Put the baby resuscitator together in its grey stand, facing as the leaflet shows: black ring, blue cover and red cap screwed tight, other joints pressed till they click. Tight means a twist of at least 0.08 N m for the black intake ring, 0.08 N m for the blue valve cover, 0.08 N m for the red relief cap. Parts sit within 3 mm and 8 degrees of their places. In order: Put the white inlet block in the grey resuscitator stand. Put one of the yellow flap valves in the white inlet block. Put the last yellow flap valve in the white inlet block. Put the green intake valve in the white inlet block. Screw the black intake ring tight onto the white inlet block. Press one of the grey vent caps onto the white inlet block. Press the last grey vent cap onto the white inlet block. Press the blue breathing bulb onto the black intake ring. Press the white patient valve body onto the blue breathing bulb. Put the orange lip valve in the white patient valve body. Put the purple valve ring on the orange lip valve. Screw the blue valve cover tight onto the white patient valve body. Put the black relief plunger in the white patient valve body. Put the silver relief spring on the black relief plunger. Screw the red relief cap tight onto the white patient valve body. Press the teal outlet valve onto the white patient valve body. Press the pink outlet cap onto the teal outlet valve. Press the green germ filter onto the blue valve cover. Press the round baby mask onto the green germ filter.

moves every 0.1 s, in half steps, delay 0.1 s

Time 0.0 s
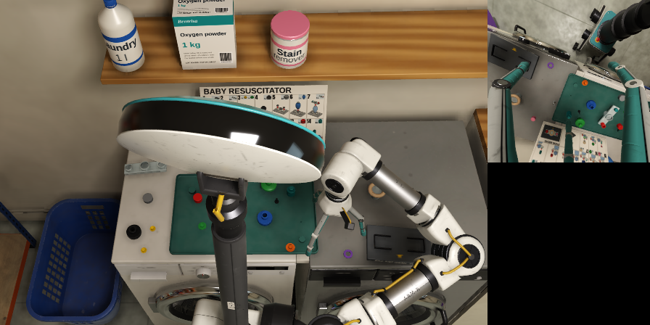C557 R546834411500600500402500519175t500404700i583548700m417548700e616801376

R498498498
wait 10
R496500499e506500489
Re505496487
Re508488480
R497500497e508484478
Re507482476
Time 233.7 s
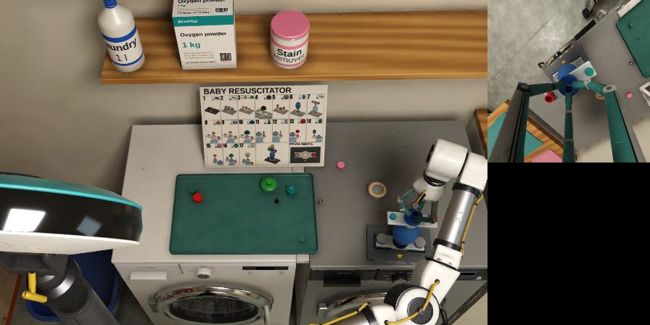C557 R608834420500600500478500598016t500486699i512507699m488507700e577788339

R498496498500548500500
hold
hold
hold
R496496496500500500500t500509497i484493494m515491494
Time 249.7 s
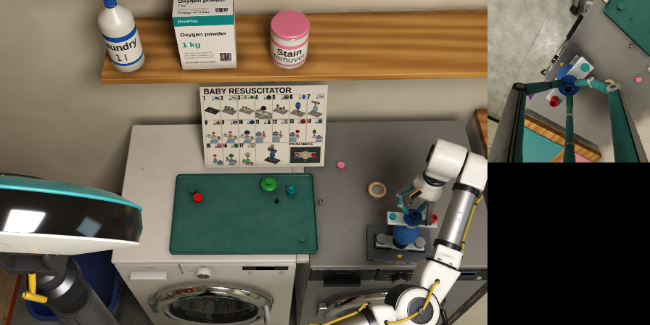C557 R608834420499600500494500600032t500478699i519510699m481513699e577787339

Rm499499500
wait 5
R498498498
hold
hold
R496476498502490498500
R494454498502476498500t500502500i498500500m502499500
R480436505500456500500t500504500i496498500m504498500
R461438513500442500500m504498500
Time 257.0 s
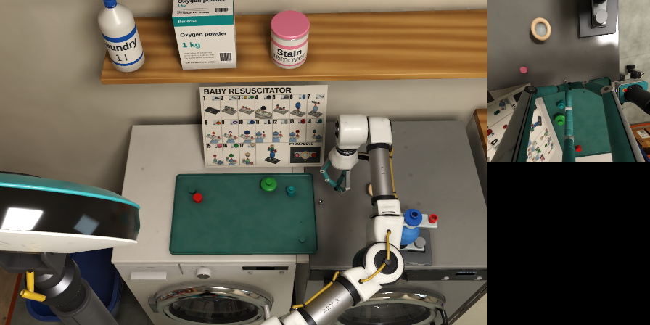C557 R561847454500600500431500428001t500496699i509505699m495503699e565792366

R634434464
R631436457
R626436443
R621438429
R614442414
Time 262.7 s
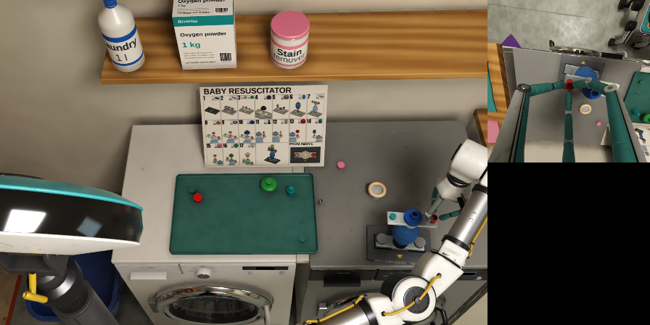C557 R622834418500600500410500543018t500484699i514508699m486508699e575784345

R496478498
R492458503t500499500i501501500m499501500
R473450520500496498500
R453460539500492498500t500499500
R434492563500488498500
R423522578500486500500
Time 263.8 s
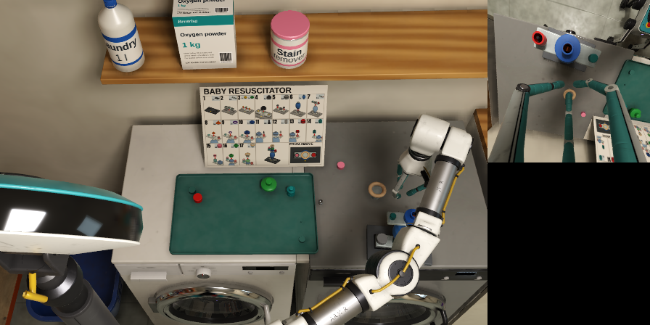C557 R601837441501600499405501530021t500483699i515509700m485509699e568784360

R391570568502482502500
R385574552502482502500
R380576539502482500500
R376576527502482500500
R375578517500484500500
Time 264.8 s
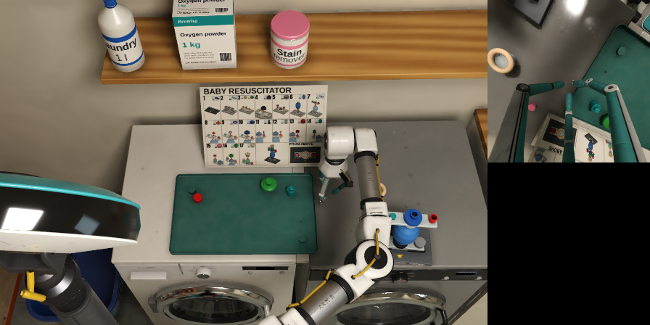C557 R553871460501600500400501506021t500483699i515509700m485509699e560801371

R490542499
R496522496
hold
hold
hold
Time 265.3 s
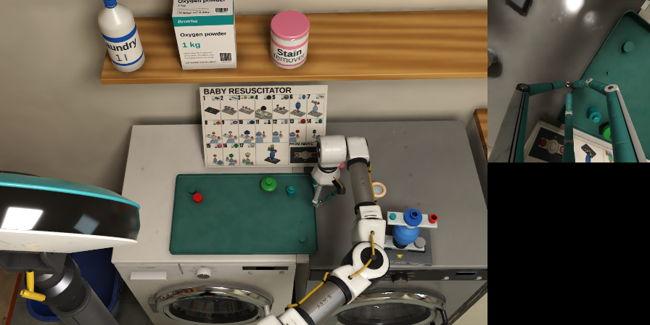C557 R550881460500600500400500504021t500483699i515509700m485509699e559805371

R498508498
R498520500
R498526500
R498520498
R498510498
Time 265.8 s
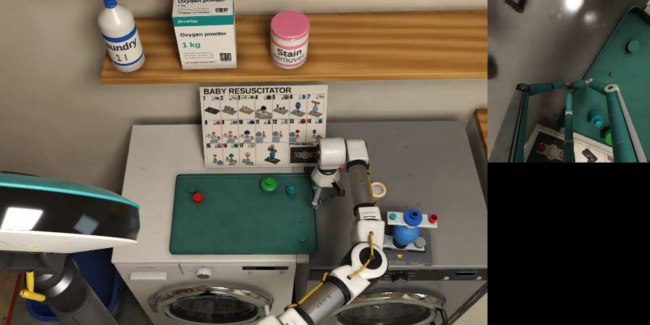C557 R550885460500600500400500504021t500483699i515509700m485509699e559807371

hold
hold
Rt500503500i498498500m502499500
Rt500505500i496497500m504497500
Rt500505500i496497500
Rt500505500i496498500m504498500
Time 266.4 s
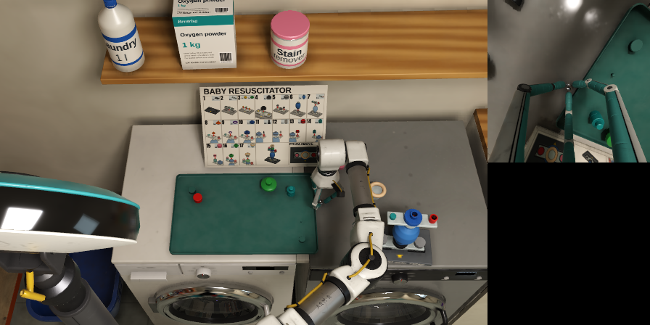C557 R550886460500600500400500504016t500486699i513507700m487507699e559807371

Rt500505500i496498500m504498500
Rt500501500i495498500m505498500
Rt500503499i495497498m505497498
Rt500507497i491494496m509494496
Ri491495496m509495496
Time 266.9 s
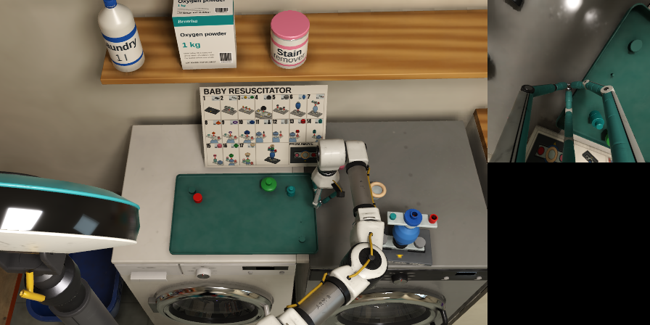C557 R550886460500600500400500504009t500489700i510506700m490506700e559807371

hold
hold
R498476498t500506498
R500452498
R514416497
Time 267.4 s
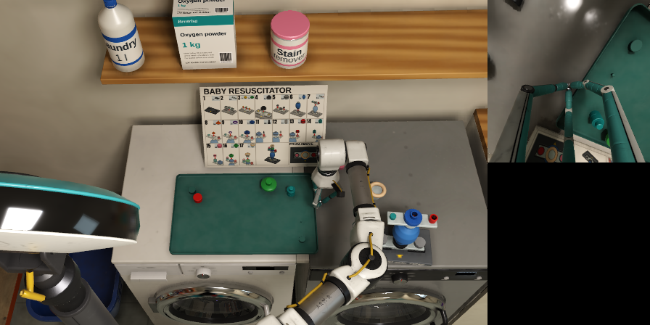C557 R550885460500600500400500504008t500491699i509505700m490505700e559807371

R532392494
R566386491
R593394487
R613404484500500498500
R619410479
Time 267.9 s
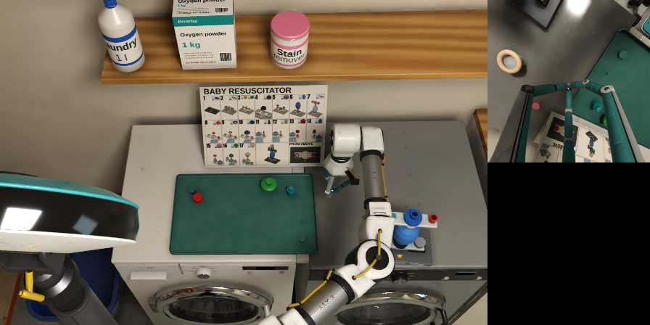C557 R560864459500600500400500504008t500491699i509505700m490505700e561798370

R618410469
R615412458
R612414444
R605418430
R600422417
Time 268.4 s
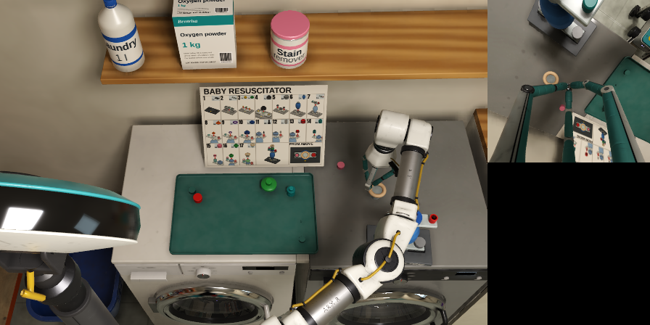C557 R587845452500600500400500504008t500491699i509505700m490505700e564788366

R596424407
R591426401
R587430400
R580436408
R570448417
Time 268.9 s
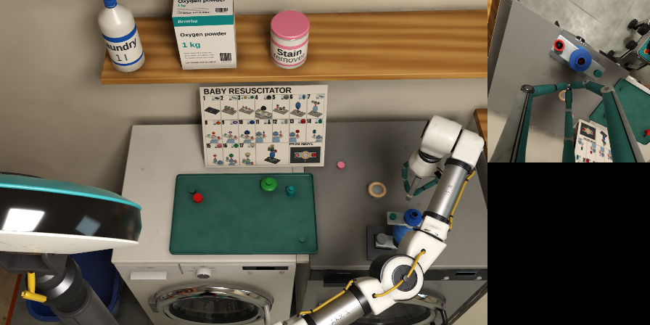C557 R609829433500600500400500504008t500491699i509505700m490505700e571781354

R555480432
R540512447
R524532466
R509532483
R500520494500498500500
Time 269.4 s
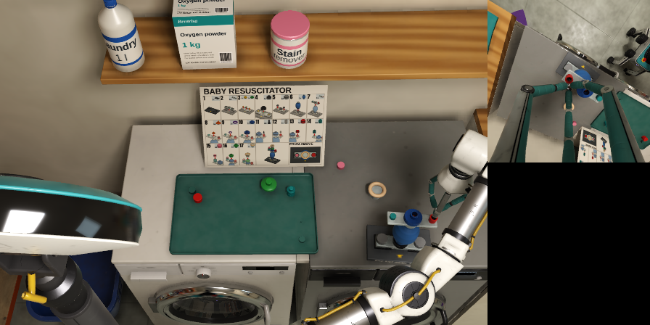C557 R622826418500600500400500504008t500491699i509505700m490505700e574780346

hold
Rt500505498i491496496m509494496
hold
hold
hold
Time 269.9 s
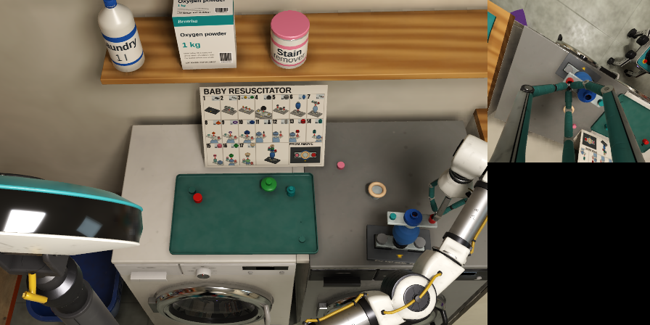C557 R622829418500600500400500504008t500490699i509505699m490505700e575781345

hold
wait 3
R494506496
R492514497500496500500
R494514496500478500500
R496508498502456500500
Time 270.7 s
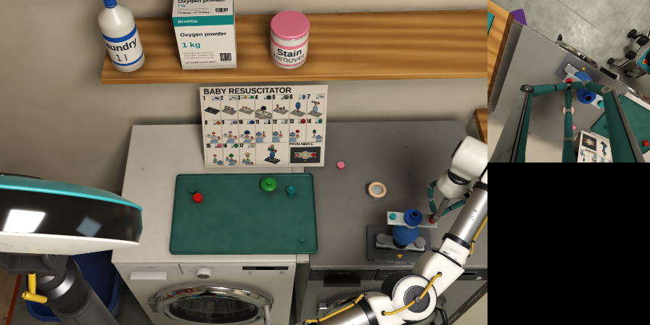C557 R622831418500600500400500502008t500490699i509505699m490505700e575782345

R496504498502440500500m510496496
R496502496500434500500
R496500496500432500500
R496500498500432500500
R496500498502432500500
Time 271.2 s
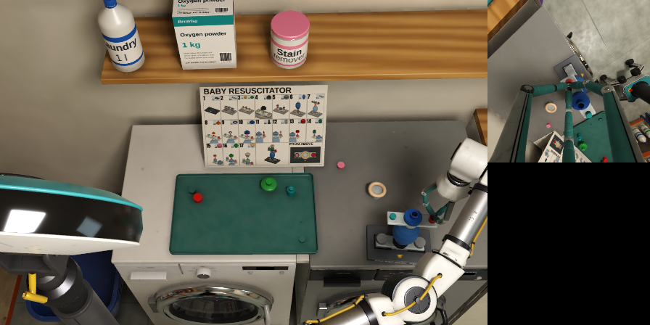C557 R622832418500600500410500457008t500490699i509505699m491505699e575783344

R496500496500432500500
R496500496500434498500
R496498498500434498500
R496498498502434500500
R496498498502436500500
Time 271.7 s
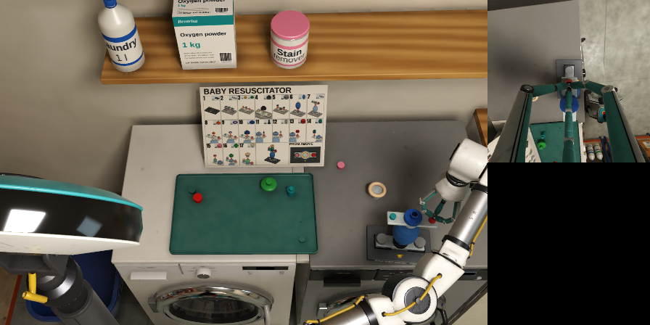C557 R622833418500600500443500418008t500490699i509505699m491505699e576783344

R496498496500456500500
R496498496500478500500
hold
hold
hold
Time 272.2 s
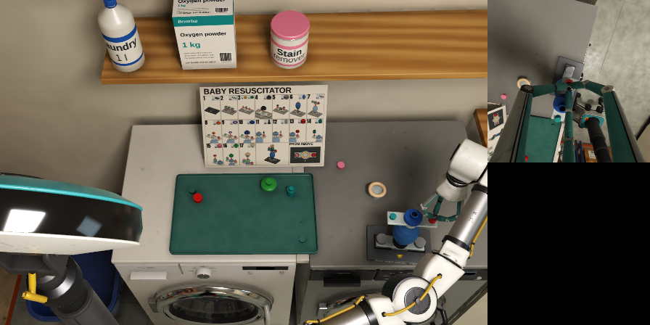C557 R622833418500600500466500406008t500490699i509505699m491505699e576783344

R496500498
R496502498t500504499i493497498m507496497
Rt500501500i498499499m502499499
Rt500499500i501500500m499500500
Rt500499500i501501500m499501500
Rt500498500i501501500m499501500
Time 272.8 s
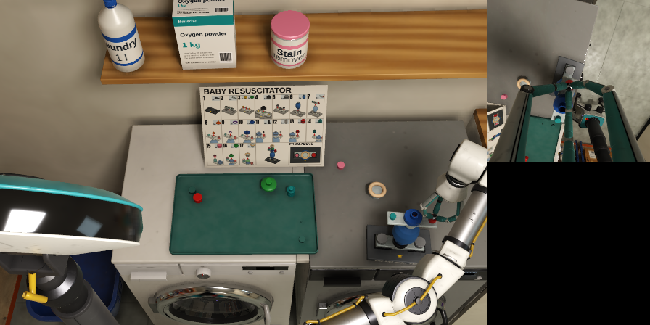C557 R622834418500600500465500406010t500489699i510505699m489506700e576783344

Rt500498500i502501500m498501500
Rt500494500i505503500m496503500
Rt500494500i505503500m495503500
Rt500495500
hold
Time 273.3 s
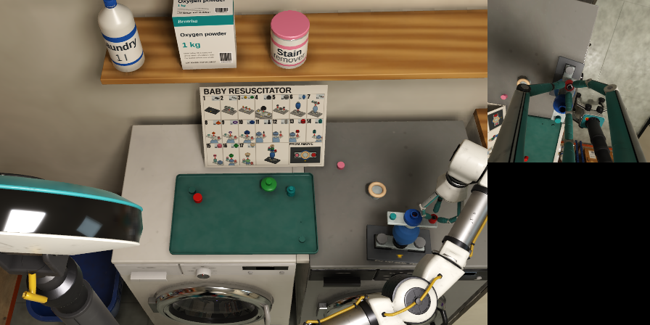C557 R622834418500600500465500406021t500483699i515508700m485509700e576783344

hold
hold
R494474498500498500500
R488454503500496500500t500497500i503502500m498501500
R465442519500488500500t500492500i507505500m493504500
R438452534500478498500t500490500i508505500m492505500
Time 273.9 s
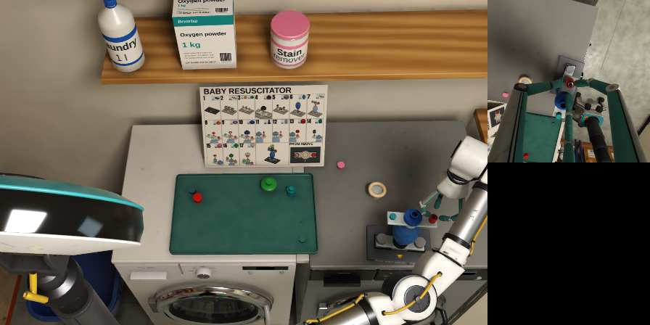C557 R621829419500600500467500406029t500479699i518510700m482510700e575782345

R410478557500466498500
R391506570500460500500
R379524577500456500500
R373532579500452502500i501500500
R367532574500450502500e479514546
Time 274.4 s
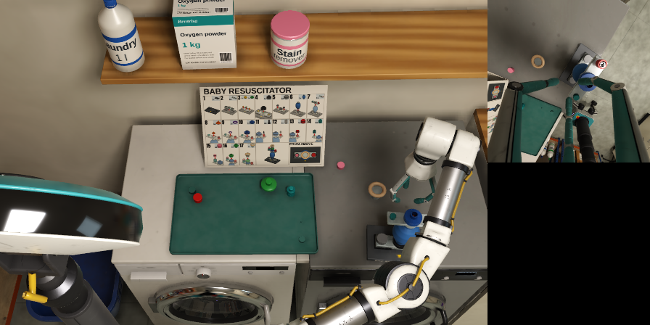C557 R600828433501600500494500400045t500470699i525515700m475515700e573782351

R362534568500450502500
R358534560500450500500
R357536550500450500500
R355536542500450502500
R352536535500452502500
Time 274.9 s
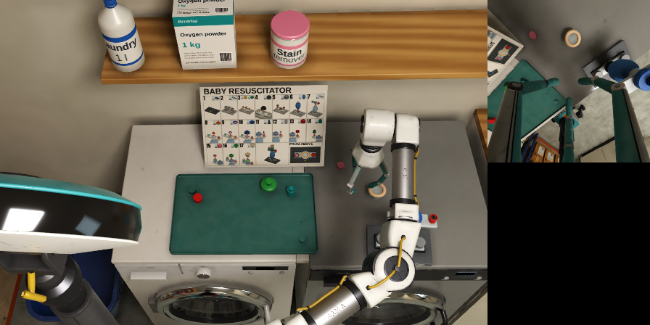C557 R570836448501600500533499405046t500470699i526515700m475515700e568786361

R350536527500452502500
R347536523500452502500
R349536521502452502500
R349538519500452502500
R349538519500450502500
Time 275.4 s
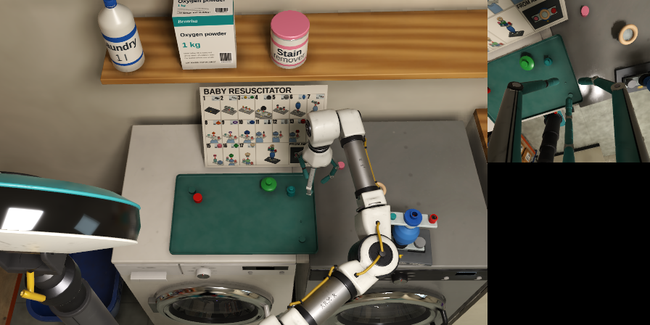C557 R537845455500600500565500424046t500470699i526515700m475515700e562790370

R349538519500450502500
R349536519500452500500e444514556
R349536519500452500500
R347536519500452500500
R349538519500452502500
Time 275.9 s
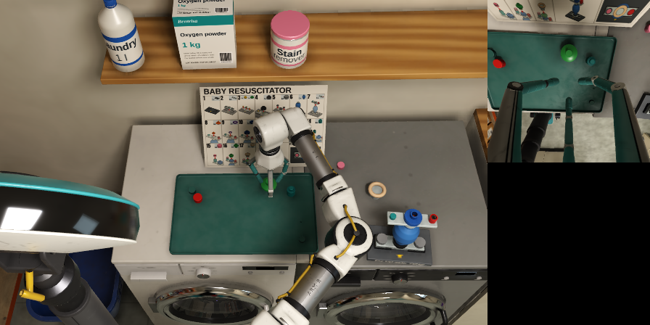C557 R503854460500600499589499454046t500470699i526515700m475515700e549794383

R349538521500452502500
R349538519502450502500
R349536521502450502500
R351536519502452500500
R359538518500456500500
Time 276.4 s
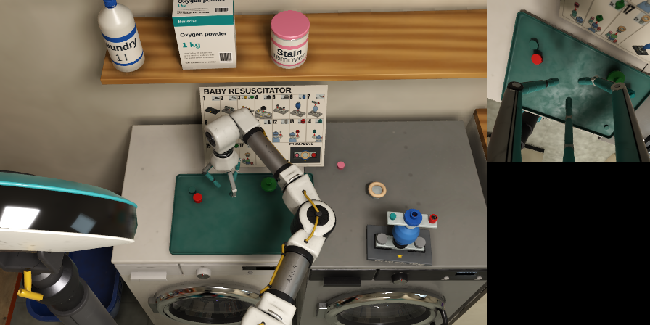C557 R469863465500600499600500491046t500470699i526515700m475515700e529798397

R371540515502460500500
R401552511502468502500
R434562507502478502500
R466560502
R486544501502496500500
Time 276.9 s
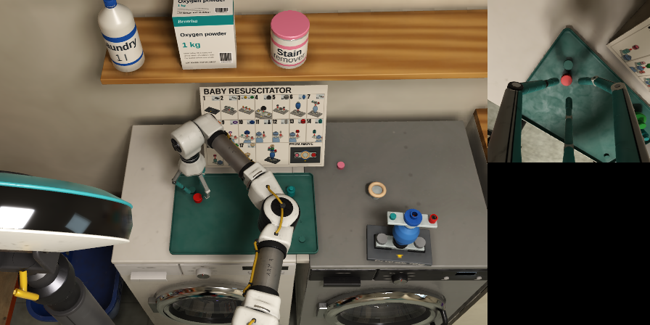C557 R446875468500600499599500516046t500470699i526515700m475515700e509802404

R496524498
hold
hold
hold
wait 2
R498510494
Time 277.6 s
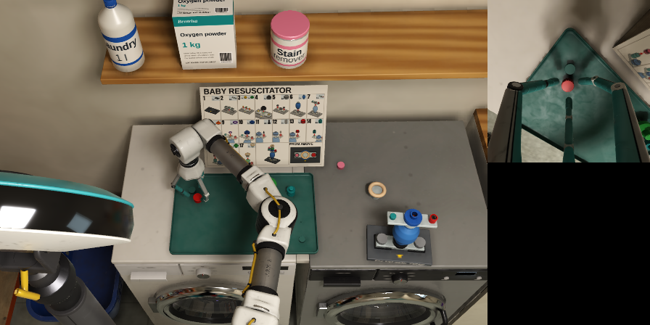C557 R445880469500600500599500517046t500470699i526515700m475515700e507805404

R499522492
R499528492
R500524494
R498514496
hold
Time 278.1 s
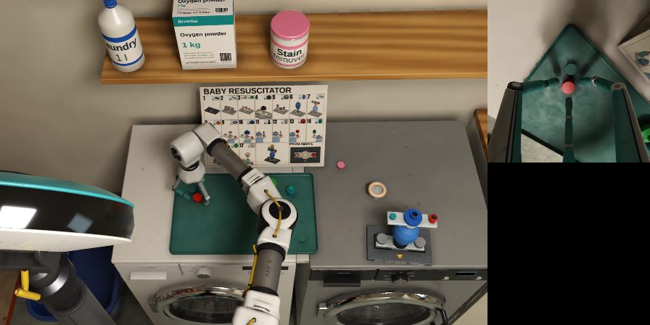C557 R446884468500600500599500517046t500470699i526515700m475515700e508807404

hold
Rt500503500i497499500m503498500
Rt500505500i495498500m505497500
Ri495497500
Rt500505500i496497500m505497500
Rt500505500i496497500m505497500
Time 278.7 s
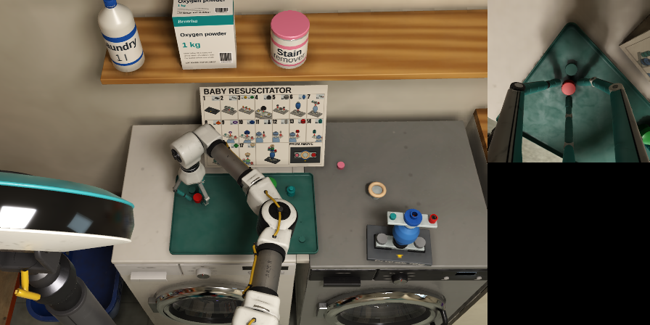C557 R445885468500600500599500517036t500475699i521513700m479512700e507808404

Rt500505500i496497500m505497500
Rt500505500i495498500m505497500
Rt500501500i499500500m501499500
Rt500505498i492496497m508495497
Rt500511496i485491494m515491494
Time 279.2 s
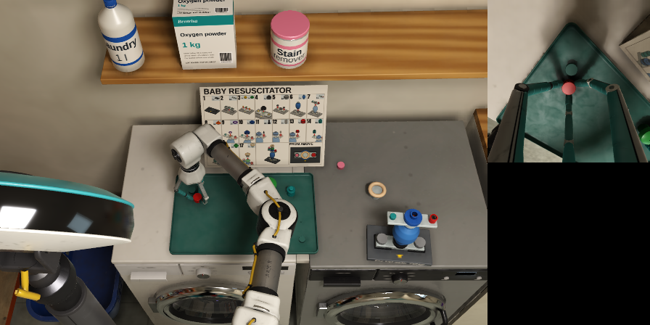C557 R445885468500600500599500517026t500480700i517510700m484510700e507808404

Rt500515495i480488492m520488492
Ri481489493
Rm519489492
hold
hold
